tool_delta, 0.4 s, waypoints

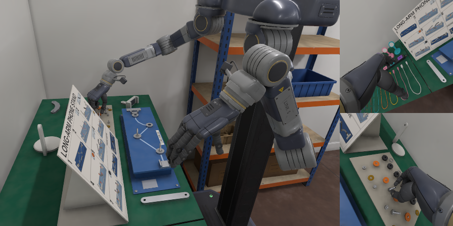R -304 565 1034, 0 100 0, -71 0 -70, 6, tips 15 32 124, 16 61 125, 7 44 75, -10 40 66, -22 39 59. L 80 334 446, 0 100 0, 97 0 26, 96, tips 15 12 123, 21 -106 124, 4 -106 125, -13 -107 122, -28 -104 102. Base. Camera 613, 3 47 88, 100 -6 0

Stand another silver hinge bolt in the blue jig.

R500500500500500500494t500508501i501492501m500500500r500500500l501500501 L500500500 B500500500
